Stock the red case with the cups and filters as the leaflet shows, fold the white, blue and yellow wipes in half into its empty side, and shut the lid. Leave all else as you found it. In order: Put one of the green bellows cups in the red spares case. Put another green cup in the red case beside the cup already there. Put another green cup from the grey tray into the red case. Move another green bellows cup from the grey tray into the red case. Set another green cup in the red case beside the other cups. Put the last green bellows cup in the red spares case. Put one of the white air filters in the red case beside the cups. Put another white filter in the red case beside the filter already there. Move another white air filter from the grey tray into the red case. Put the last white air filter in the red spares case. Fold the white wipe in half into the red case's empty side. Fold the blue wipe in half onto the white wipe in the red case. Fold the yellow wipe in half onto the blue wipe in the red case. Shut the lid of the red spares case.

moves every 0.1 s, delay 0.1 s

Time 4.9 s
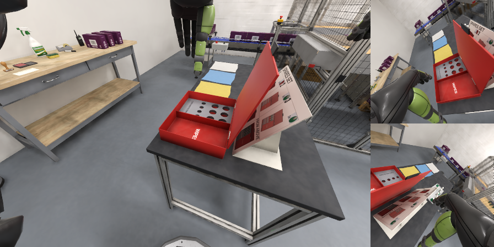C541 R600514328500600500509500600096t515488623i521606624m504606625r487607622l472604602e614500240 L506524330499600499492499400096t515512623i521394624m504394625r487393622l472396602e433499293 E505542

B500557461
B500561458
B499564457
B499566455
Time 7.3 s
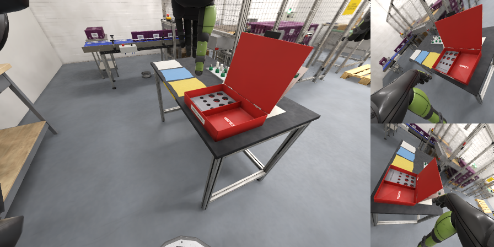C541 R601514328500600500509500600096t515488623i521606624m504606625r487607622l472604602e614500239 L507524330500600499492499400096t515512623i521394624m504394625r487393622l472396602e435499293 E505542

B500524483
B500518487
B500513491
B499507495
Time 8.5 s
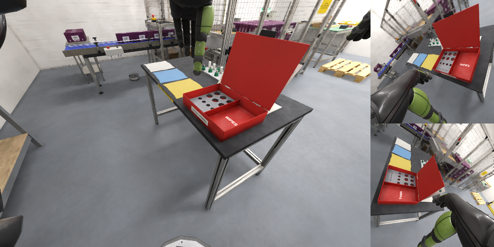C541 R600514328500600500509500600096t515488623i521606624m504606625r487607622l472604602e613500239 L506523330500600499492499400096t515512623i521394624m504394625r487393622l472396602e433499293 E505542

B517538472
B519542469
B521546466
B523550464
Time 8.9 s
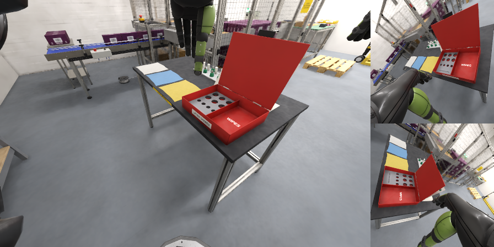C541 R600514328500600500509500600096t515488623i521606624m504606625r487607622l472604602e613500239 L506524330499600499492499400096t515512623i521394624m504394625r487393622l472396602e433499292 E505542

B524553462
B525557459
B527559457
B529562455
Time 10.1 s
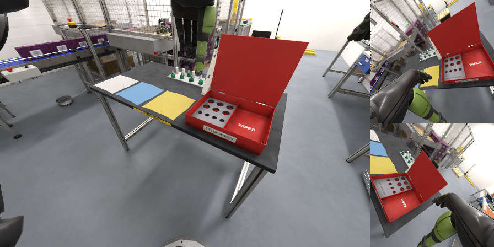C541 R600514328500600500509500600096t515488623i521606624m504606625r487607622l472604602e615500239 L507523330499600499492499400096t515512623i521394624m504394625r487393622l472396602e435499291 E505542

B530565453
B529563454
B528560455
B527559457
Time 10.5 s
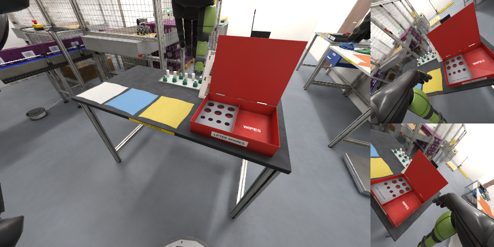C541 R601514328500600500509500600096t515488623i521606624m504606625r487607622l472604602e615500239 L507524330500600499492499400096t515512623i521394624m504394625r487393622l472396602e435499291 E505542

B526557459
B525554461
B523550463
B521546466
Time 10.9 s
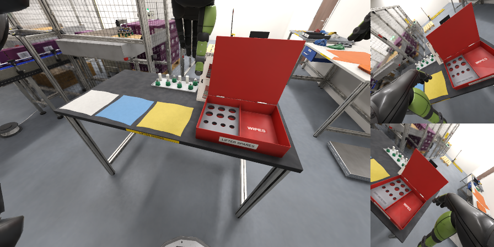C541 R601514328500600500509500600096t515488623i521606624m504606625r487607622l472604602e615500239 L507524330500600499492499400096t515512623i521394624m504394625r487393622l472396602e435499292 E505542

B519543469
B517538472
B515534475
B513530479
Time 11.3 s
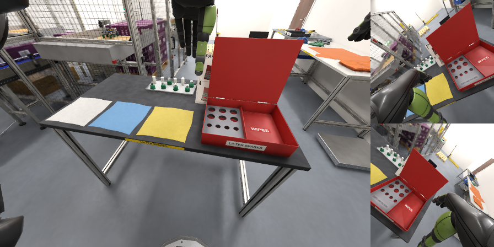C541 R600514328500600500509500600096t515488623i521606624m504606625r487607622l472604602e614500238 L507524329500600499492499400096t515512623i521394624m504394625r487393622l472396602e434499292 E505542

B511525482
B509520485
B506515489
B504510493
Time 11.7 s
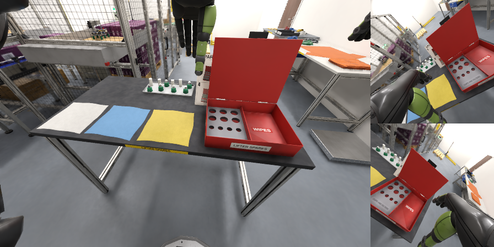C541 R600514328500600500509500600096t515488623i521606624m504606625r487607622l472604602e613500238 L507524329500600499492499400096t515512623i521394624m504394625r487393622l472396602e434499293 E505542

B502505496
hold
hold
hold
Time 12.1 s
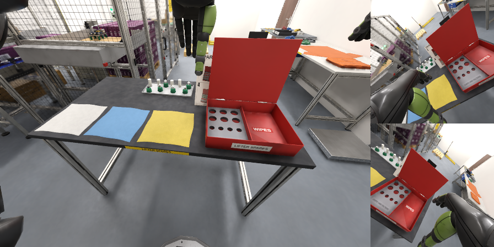C541 R600514328500600500509500600096t515488623i521606624m504606625r487607622l472604602e612500238 L507524329500600499492499400096t515512623i521394624m504394625r487393622l472396602e433499294 E505542

hold
hold
hold
hold
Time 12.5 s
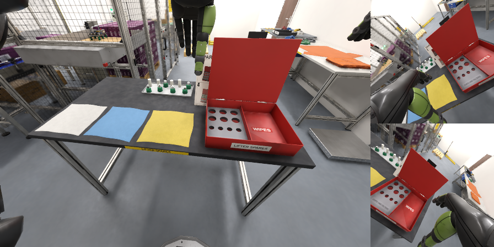C541 R600514328500600500509500600096t515488623i521606624m504606625r487607622l472604602e612500238 L507524330500600499492499400096t515512623i521394624m504394625r487393622l472396602e432499294 E505542

hold
hold
B503502495
B510506484
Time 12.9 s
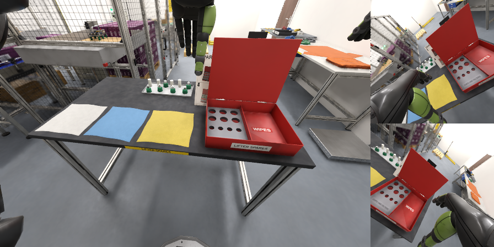C541 R600514328500600500509500600096t515488623i521606624m504606625r487607622l472604602e612500238 L507524330499600499492499400096t515512623i521394624m504394625r487393622l472396602e432499294 E505542

B519512470
B528517456
B536521445
B542524436
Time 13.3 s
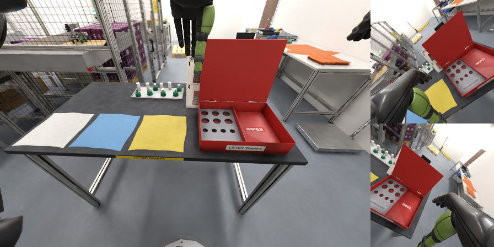C541 R600514328500600500509500600096t515488623i521606624m504606625r487607622l472604602e612500240 L506523330500600500492500400096t515512623i521394624m504394625r487393622l472396602e431499292 E505542

B546527430
B547527427
B547526427
B545525431
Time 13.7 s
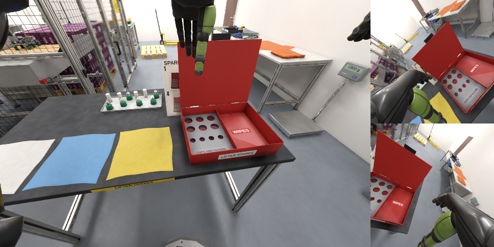C541 R600514328500600500509500600096t515488623i521606624m504606625r487607622l472604602e613500239 L507524330500600499492499400096t515512623i521394624m504394625r487393622l472396602e433499289 E505542

B540523437
B534520446
B527516458
B518511472
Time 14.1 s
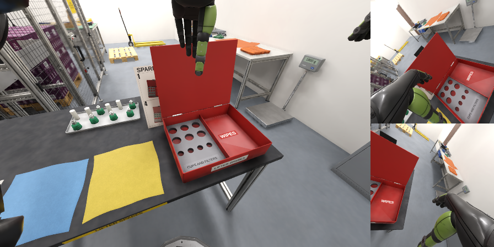C542 R600514328500600500509500600096t515488623i521606624m504606625r487607622l472604602e613500238 L507524329500600499492499400096t515512623i521394624m504394625r487393622l472396602e433499290 E505542

B508506487
hold
hold
L499499499
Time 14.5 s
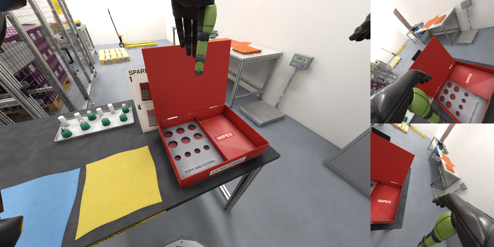C541 R600514327500600500509500600096t515488623i521606624m504606625r487607622l472604602e612500237 L507523329500600499492499400096t515512623i521394624m504394625r487393622l472396602e433499293 E505542

hold
hold
hold
hold
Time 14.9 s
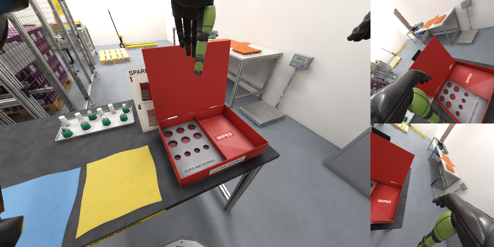C541 R600514328500600500509500600096t515488623i521606624m504606625r487607622l472604602e612500238 L507524330500600499492499400096t515512623i521394624m504394625r487393622l472396602e432499294 E505542

hold
hold
hold
hold
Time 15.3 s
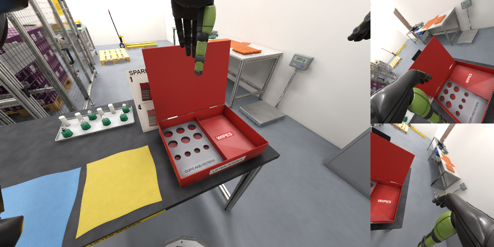C541 R600514328500600500509500600096t515488623i521606624m504606625r487607622l472604602e612500238 L507524330500600499492499400096t515512623i521394624m504394625r487393622l472396602e432499294 E505542

Li501500500r500513502l500503502
Li502500500m501500500r500546492l502524507
Li502500500m502500500r502561468l506556494
Lr503549450l507561465
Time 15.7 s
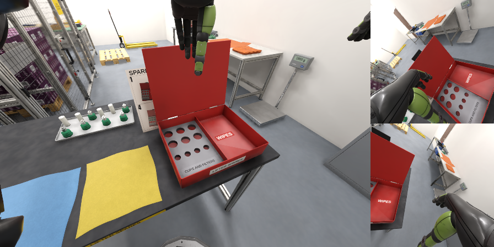C541 R600514328500600500509500600096t515488623i521606624m504606625r487607622l472604602e612500238 L507524330500600499492499400096t515512623i522395624m505394625r487426619l473412608e432499294 E505542

Lr502520455l504537454
Lr501504476l501509465
Ll500500488
Lr500500498l501500498 E501500
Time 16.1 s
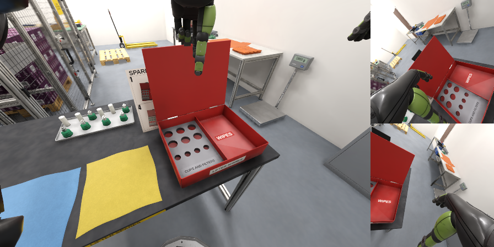C541 R600514328500600500509500600096t515488623i521606624m504606625r487607622l472604602e612500238 L507524330500600499492499400096t515512623i523394624m506394625r490460568l478462563e432499294 E505542

Lr500500498l501500498 E512503
E534509
E555515
Ll500499499 E560516
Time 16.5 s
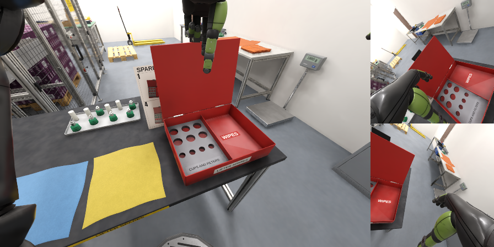C543 R608514320500600500517500599096t515488623i521606624m504606625r487607622l472604602e612500230 L515523329499600499484499401096t515512623i523394624m506394625r490460566l479462560e438499299 E509543

E543511
hold
hold
hold
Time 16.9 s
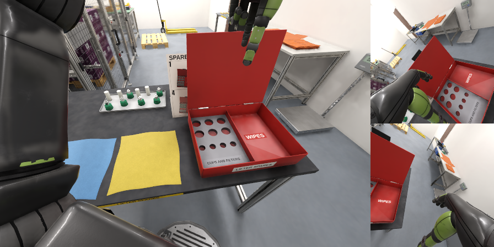C545 R622513300500600500534500594096t515488623i521606624m504606625r487607622l472604602e611499210 L532522325499600499467499406096t515512623i523394624m506394625r490460566l479461560e451498310 E520546

hold
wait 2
L490502498501499500500t500495501i501507501m500506500
L480505497502499501500t500488501i501515501m500512500
L471508497503498502500t500487501i500514501m500512500
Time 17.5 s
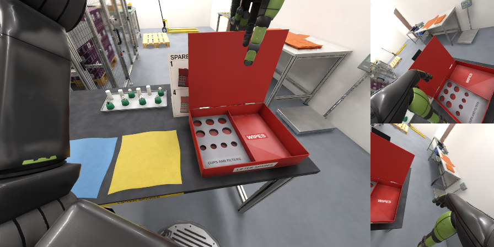C545 R623513299500600500534500594096t515488623i521606624m504606625r487607622l472604602e611499210 L531523325499600500467500406096t515511623i523396625m506395625r490460566l479461560e450498310 E520546

L465510497503498502500t500487500i500511500m500512500
L459513498504497502500t500488500i500511500m500512500
L456515499504497503500t500487500i500511500m500512500e464507499
L456517501504497503500t500489500i500509500m500512500e463509498
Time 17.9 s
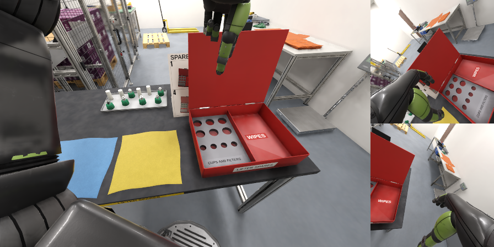C545 R623512299500600500534500594096t515488623i521606624m504606625r487607622l472604602e611499210 L517528324496600505470504405067t515494624i524414626m506412625r490460566l479461560e438500311 E520546

L456517503503497503500t500492500i500502500m500503500l500500499e463512498
L456518505503497503500t500498500i500502500m500504500l501500500e462516497
L456518506503498503500t500496499i500504499m500503499e462519496
L457519508503498502500t501487498i499510499m500509498r500499498l500500498e462522495
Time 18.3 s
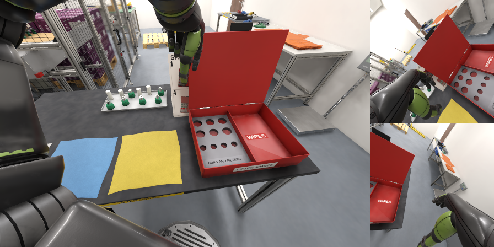C545 R623512299500600500534500594096t515488623i521606624m504606625r487607622l472604602e611499210 L498536326492599510474508404048t515484624i524421626m506420625r490460566l479461559e421505310 E520546

L457521510502498502500t500496500i500502500m500502500r500499500l500500499e461525494
L458522512t500504501i500497501m500498501r500500501l500500501
L460523515
L463523519l500500501
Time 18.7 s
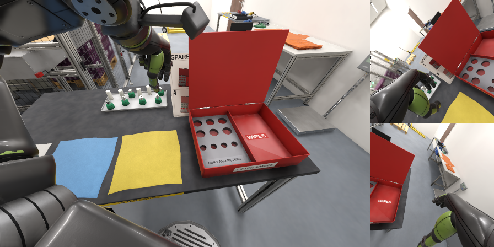C545 R623512299500600500534500594096t515488623i521606624m504606625r487607622l472604602e611499210 L480545330490599513476510404038t515478624i524426625m506425625r490460565l479461559e405517307 E520546

L465521523
L467520526
L468520529
L470520531
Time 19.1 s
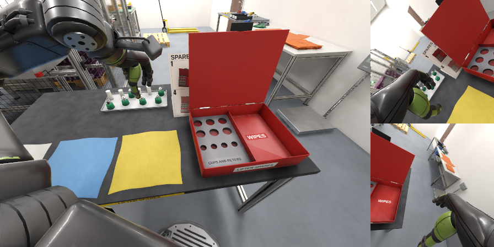C545 R623512299500600500534500594096t515488623i521606624m504606625r487607622l472604602e611499210 L465555340490599513475510404045t515483625i524423626m506423625r490460566l479461560e391531301 E520546

L472519533
L474520535
L477519535
L480519536
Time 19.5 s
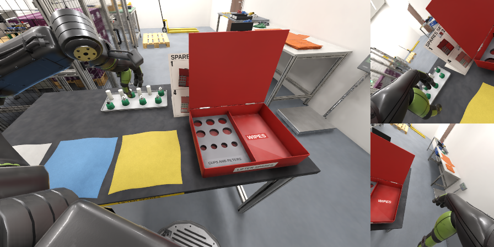C545 R623512299500600500534500594096t515488623i521606624m504606625r487607622l472604602e611499210 L453564354490599512475509404045t515483625i524423626m506423625r490460566l479461560e384541296 E520546

L482520538e499503499
L486520540
L489519541
L491520540501500500500
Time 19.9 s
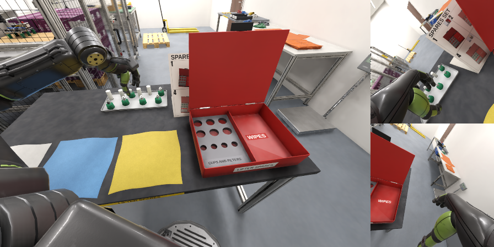C545 R623512299500600500534500594096t515488623i521606624m504606625r487607622l472604602e611499210 L445573371489599512475509404045t515483625i524423626m506423625r490460566l479461560e384543296 E520546

L492519541
L492518541
L493517540
L495514536
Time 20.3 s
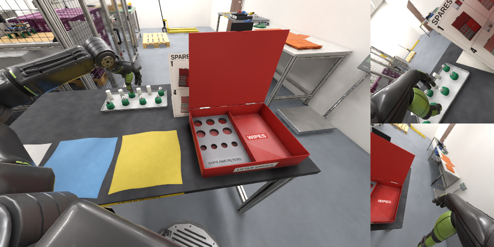C545 R623512299500600500534500594096t515488623i521606624m504606625r487607622l472604602e611499210 L440582389489599512475509404045t515483625i524423626m506423625r490460566l479461560e389543302 E520546

L497512530
L499508523e513496512
L500505516e510497509
L501500509
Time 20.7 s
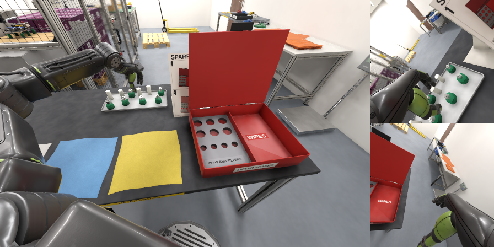C545 R623512299500600500534500594096t515488623i521606624m504606625r487607622l472604602e611499209 L437589402489599512475509404045t515483625i524423626m506423625r490460566l479461560e395543309 E520546

hold
hold
hold
hold
hold
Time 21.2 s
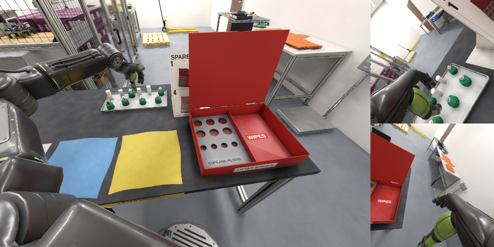C545 R623512299500600500534500594096t515488623i521606624m504606625r487607622l472604602e611499209 L437590405489599513475510404045t515483625i524423626m506423625r490460566l479461560e397543310 E520546

L500498498
L501497498
hold
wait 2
L500506499
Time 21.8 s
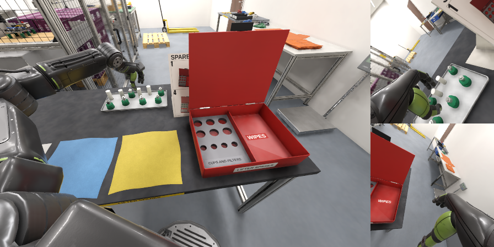C545 R623512299500600500534500594096t515488623i521606624m504606625r487607622l472604602e611499209 L438589405489599513475510404045t515483625i524423626m506423625r490460566l479461560e397543310 E520546

L500515499
L499522499
L499526499
L500527498
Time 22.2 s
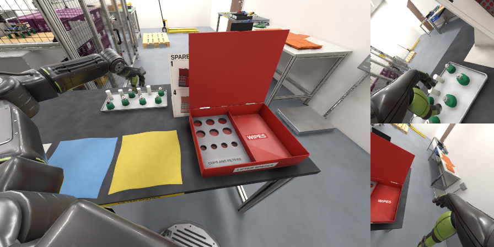C545 R623512299500600500534500594096t515488623i521606624m504606625r487607622l472604602e611499209 L438595405489599513475510404045t515483625i524423626m506423625r490460566l479461560e396545310 E520546

L500525498
L500519499
L500514499
L500507499
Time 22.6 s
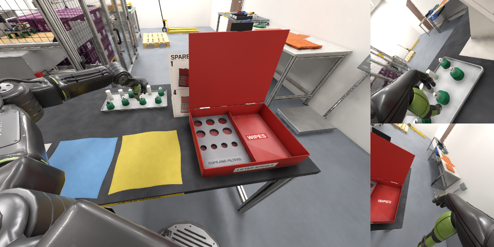C545 R623512299500600500534500594096t515488623i521606624m504606625r487607622l472604602e611499209 L438606405489599513475510404045t515483625i524423626m506423625r490460566l479461560e397549311 E520546

hold
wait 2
Lt500494500i500507500m500505500
hold
L500499499t500494500i500507500m500505500
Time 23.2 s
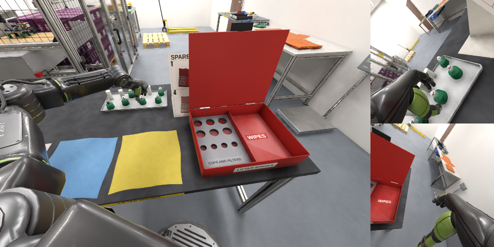C545 R623512299500600500534500594096t515488623i521606624m504606625r487607622l472604602e611499209 L438608405489599513475510404043t515482625i524425626m506424625r490460566l479461560e397549311 E520546

Lt500495500i500507500m500505500
Lt500496500i500507500m500505500
Lt499496500i500507500m501505500
Lt499495500i500507499m501505500
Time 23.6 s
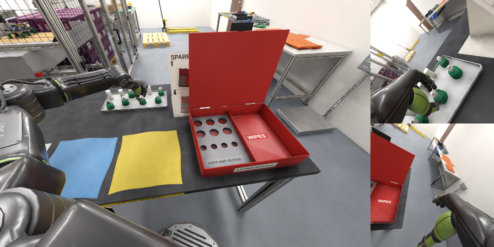C545 R623512299500600500534500594096t515488623i521606624m504606625r487607622l472604602e611499209 L438608405489599513475510404027t516475625i524435626m506431625r490460566l479461560e397549311 E520546

Lt500495500i500507499m500505500
Lt500495500i500507500m500505500
Lt500495500i500505500m500505500
Lt500497500i500500499m500505500
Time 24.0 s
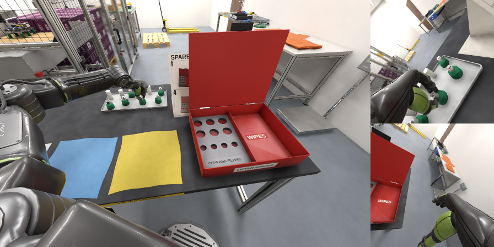C545 R623512299500600500534500594096t515488623i521606624m504606625r487607622l472604602e611499209 L438608405489599513475510404015t515470625i524442626m506437625r490460566l479461560e397549311 E520546

Lt500500499i500499499m500505500
Lt501496499i499503499m500501499
Lt501490497i499506499m500503498r500500499l500500499
Lt501486496i499508498m499504497r500500497l501500497
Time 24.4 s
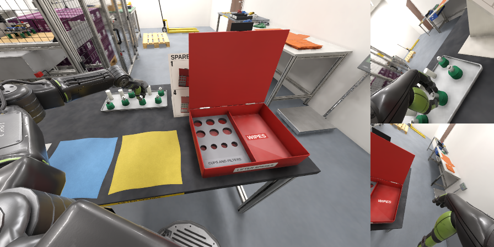C545 R623512299500600500534500594096t515488623i521606624m504606625r487607622l472604602e611499209 L438608405489599513475510404013t515470625i524443625m507441626r490460566l479461560e397549311 E520546

Lt501487497
Lr500500497l501499497
Lr500500497l501500497
Lr500500497
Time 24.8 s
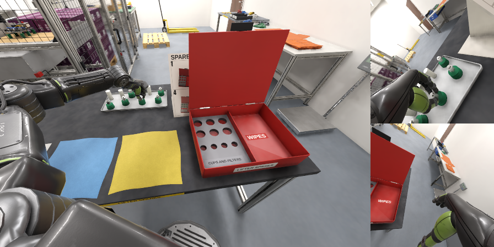C545 R623512299500600500534500594096t515488623i521606624m504606625r487607622l472604602e611499209 L438608405489599513475510404009t514467624i525445625m506441625r490460563l479461557e397549311 E520546

Lt502490497m500505498r500500497l500500498
hold
L500494499i498506498r500499497l500500498
L500485499
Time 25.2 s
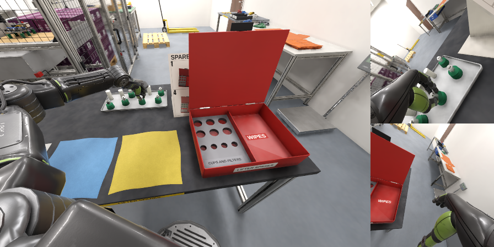C545 R623512299500600500534500594096t515488623i521606624m504606625r487607622l472604602e611499209 L438608405489599513475510404008t514466624i525445625m506441625r490460560l479460554e397549311 E520546

L500476498l500499498
L501468498r499499498e499489498
L503466491e496488495
L506467480500499500500e491489490
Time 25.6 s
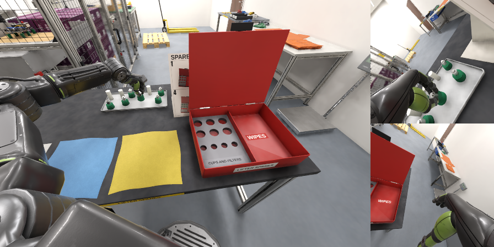C545 R623512299500600500534500594096t515488623i521606624m504606625r487607622l472604602e611499209 L438599404489599513475511404008t514466624i524445625m506441625r490459557l479460552e396546310 E520546

L510473469500498500500t501490497m500504499r500498499l500499499
L514480462500498500500
L516487459500498500500t502488496i498507497m500505498
L518490458500498500500t502487496i498508497
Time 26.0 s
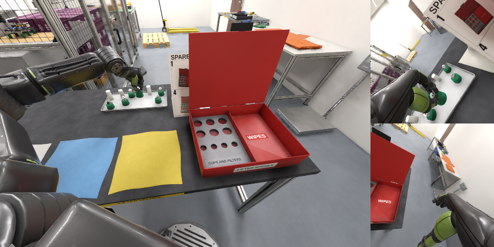C545 R623512299500600500534500594096t515488623i521606624m504606625r487607622l472604602e611499209 L441589395489598514477511403008t514466624i524445625m506441625r490458556l478459551e391544305 E520546

L520492458499497500500t502486495m500506497
L521494459499497500500i498508497
L524496460
L528497462499498500500
